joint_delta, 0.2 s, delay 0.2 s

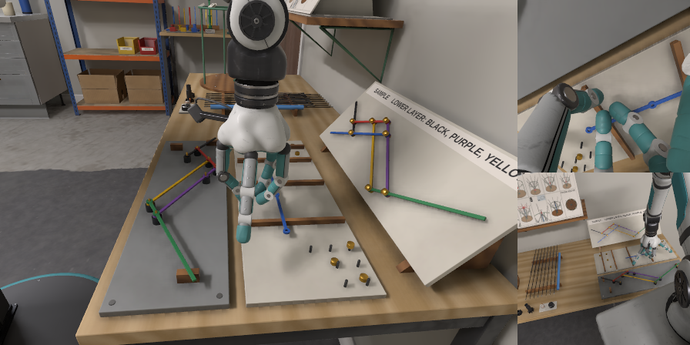R joints 22 55 98 0 27 -17, 551 -201 48, 0 0 -100, 100 -8 0, 12, tips 0 -14 147, 112 -37 130, 8 11 147, -9 12 147, -113 -37 129. Torso joints 734. Camera 425 -589 320, 29 82 -49, 95 -31 4

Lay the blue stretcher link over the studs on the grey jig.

R471551396506550594501t500500500i500500500m500500500r500500500l501500500
